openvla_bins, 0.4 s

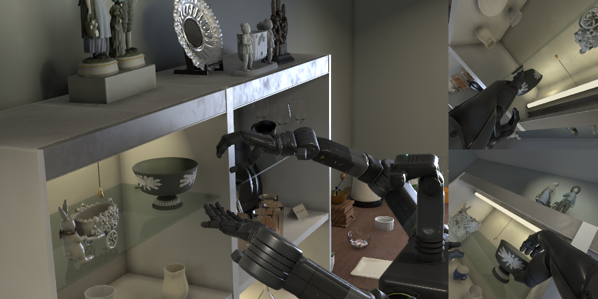R 8 31 2027, -78 62 6, -61 -74 -28, 40, tips 15 19 124, 21 74 125, 4 74 125, -12 74 122, -28 76 109. L -7 116 1849, -38 -89 25, 48 -43 -77, 4, tips 56 -104 74, 23 -114 120, -4 -132 121, -14 -116 119, -37 -118 92. Camera 2008, -4 -97 -24

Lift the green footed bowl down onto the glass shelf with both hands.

134 127 128 129 128 129 107 128 128 128 128 128 128 128 128 128 128 128 128 128 128 128 132 130 121 128 128 128 11 128 128 128 128 128 128 128 128 128 128 128 128 128 128 128
